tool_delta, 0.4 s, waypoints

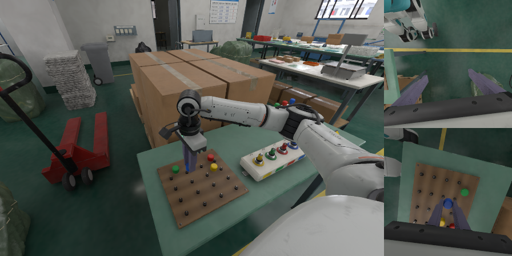R -9 444 370, 0 100 1, -51 -1 86, 28. L -479 247 0, 0 100 0, -82 0 -58, 128. Base. Camera 527, 0 59 81, 100 0 0

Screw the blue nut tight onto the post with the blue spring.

R356466475501500480494 L500500500 B500500500
